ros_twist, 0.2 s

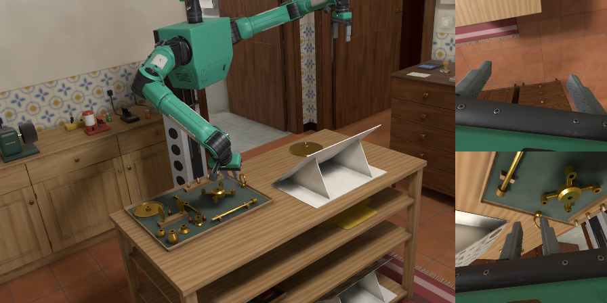R 560 -534 155, -17 52 -84, -95 -32 -1, 26. L 625 417 483, 0 0 -100, -77 64 1, 110. Base. Camera 1444 -1738 902, -54 74 -40, 83 55 -10

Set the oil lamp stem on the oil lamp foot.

right_twist: {linear: {x: 0.032, y: -0.011, z: -0.123}, angular: {x: 0.17, y: 0.02, z: -1.28}}
right_gripper: {position: 0.026}
left_twist: {linear: {x: 0.000, y: 0.000, z: 0.000}, angular: {x: 0.00, y: 0.00, z: 0.00}}
left_gripper: {position: 0.110}
cmd_vel: {linear: {x: 0.000, y: 0.000}, angular: {z: 0.00}}
